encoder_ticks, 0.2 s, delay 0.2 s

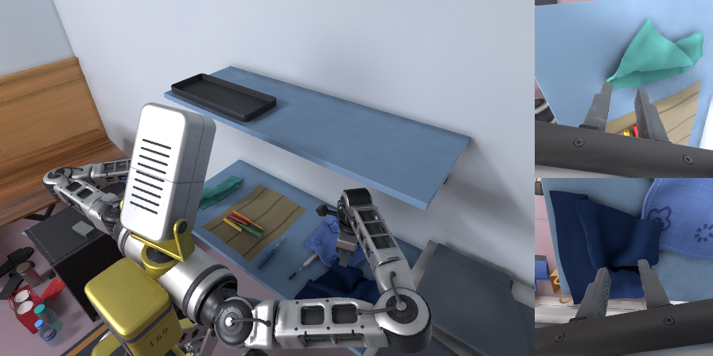R joints 123 59 -113 110 -73 90 -60, 406 -267 136, 0 0 -100, 95 30 0, 35. L joints 93 101 -90 142 75 -70 113, 344 336 80, 48 -4 -88, 82 -35 46, 29. Torso joints 237. Base. Camera -152 -477 873, 59 51 -63, 64 -76 -3
3449,2714,763,3296,1222,3072,1366,35,3107,3194,1028,3660,2900,1255,3333,29,237,0,0,2048

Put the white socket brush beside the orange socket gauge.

3437,2694,773,3297,1225,3066,1317,35,3126,3187,1047,3652,2961,1213,3162,32,237,0,0,2048
